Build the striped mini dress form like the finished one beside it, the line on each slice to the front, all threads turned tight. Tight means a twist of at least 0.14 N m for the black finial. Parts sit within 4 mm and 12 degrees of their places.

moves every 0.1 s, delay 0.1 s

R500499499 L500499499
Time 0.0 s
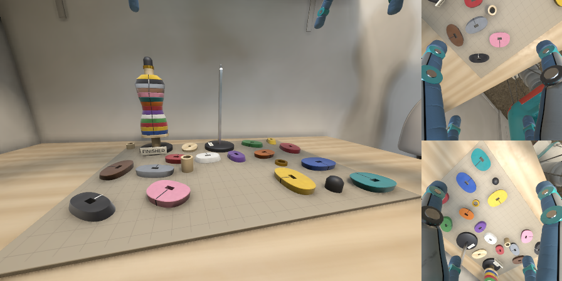C514 R558463315499600501405499468126t500427623i572500623m500572623r428500623e617429277 L470460306500600501595500532126t500573623i573500623m500427623r427500623e423422253 E482515

E503510
E512535
E523567
E533594
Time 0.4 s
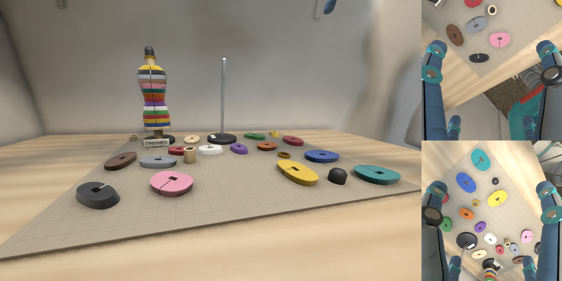C519 R560461314499600501404499471126t500427623i572500623m500572623r428500623e618427274 L472459307500600501596500529126t500573623i573500623m500427623r427500623e424420255 E484519

E537605
E533596
E524569
hold
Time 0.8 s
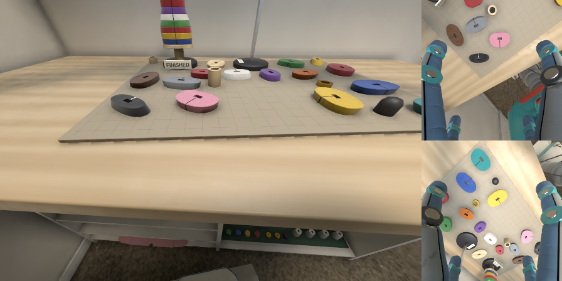C543 R572451305499600501401499485126t500427623i572500623m500572623r428500623e624417258 L484448312500600501599500515126t500573623i573500623m500427623r427500623e429410267 E492544

hold
hold
hold
hold
hold
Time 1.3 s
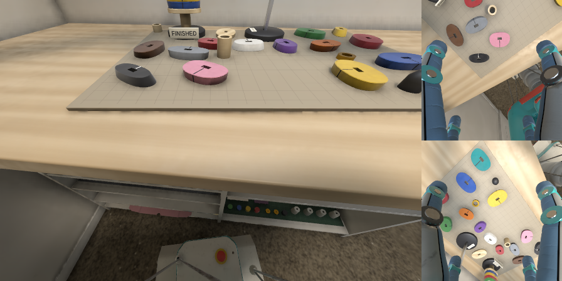C548 R575449304499600501401499488126t500427623i572500623m500572623r428500623e625415255 L487446313500600501599500512126t500573623i573500623m500427623r427500623e430408270 E494549

hold
R499498499
R495497498499499499500
R487496496496498497500
R478494493494497496500e479481508
R472493491492497494500e471475509
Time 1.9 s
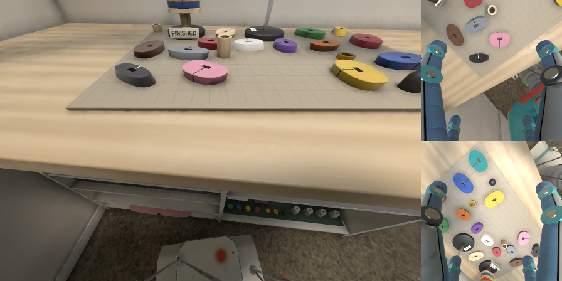C548 R569448302503600495401502485126t500427623i572500623m500572623r428500623e619410257 L487446313500600501599500512126t500573623i573500623m500427623r427500623e430408270 E494549

R468493489491497493500e464473510 L500498499
R466494488491498492500e460474509
R466494487491498492500e459476507
R469495487492499493500e461480505
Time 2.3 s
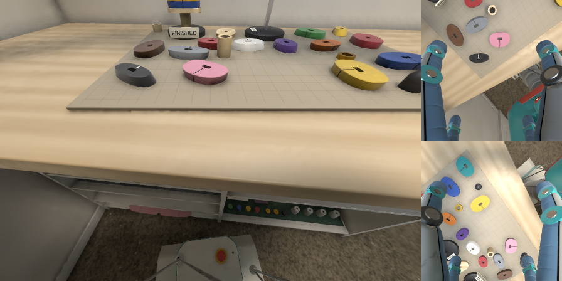C548 R557446298514598484402511481126t500427623i572500623m500572623r428500623e607401260 L487446313500600500599500512126t500573623i573500623m500427623r427500623e430408270 E494549

R474497488494500494500e466484503
R480498490496500495500e474489501
R488499493497500497500e483494501
R495499497
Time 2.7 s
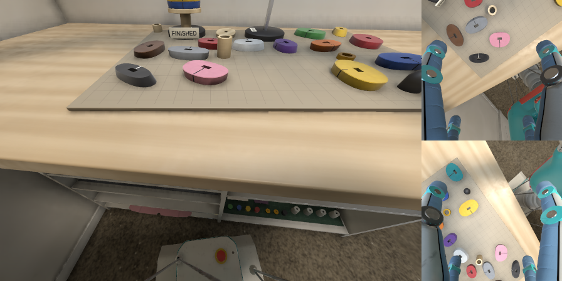C548 R547445293523594476404518479126t500427623i572500623m500572623r428500623e592394261 L487446313500600501599500512126t500573623i573500623m500427623r427500623e430408270 E494549

hold
hold
hold
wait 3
R501498498
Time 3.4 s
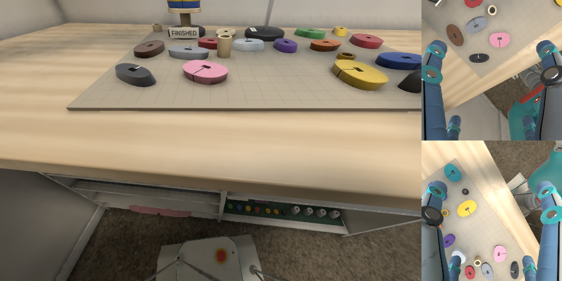C548 R546445293523594475404518479126t500427623i572500623m500572623r428500623e590394261 L487446313500600501599500512126t500573623i573500623m500427623r427500623e430408270 E494549

hold
hold
hold
B498500498
B488500488
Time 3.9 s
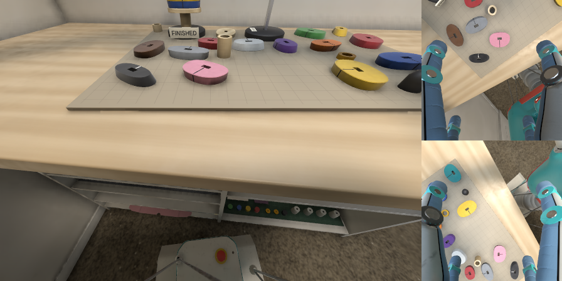C548 R546445292523594475404518479126t500427623i572500623m500572623r428500623e591394261 L487446313500600500599500512126t500573623i573500623m500427623r427500623e430408270 E494549

B474501472
B461501458
L502496494 B451500449
B446499439
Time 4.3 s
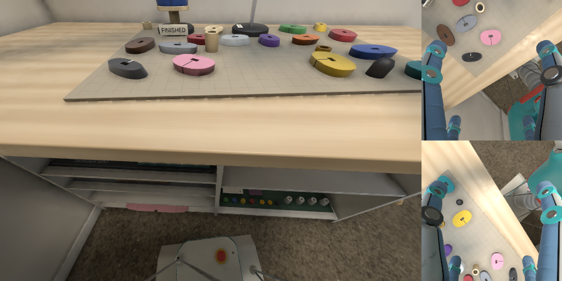C548 R546445292523594475404518479126t500427623i572500623m500572623r428500623e591394261 L487446313500600500599500512126t500573623i573500623m500427623r427500623e430407270 E494549

R501499500 L501500500 B446499433
B449498431
B457497436
B469496445
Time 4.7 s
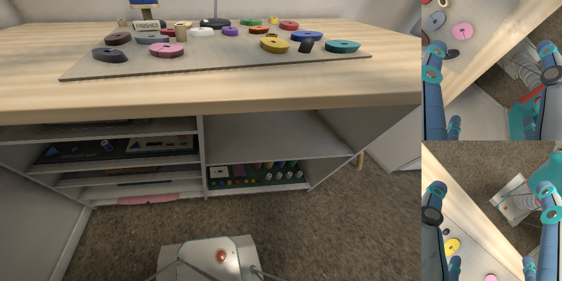C548 R547445292523594475404518479126t500427623i572500623m500572623r428500623e592394259 L487446313500600501599500512126t500573623i573500623m500427623r427500623e431408270 E494549

B484495456
L500500503
R499500502
R497499500 L496499500
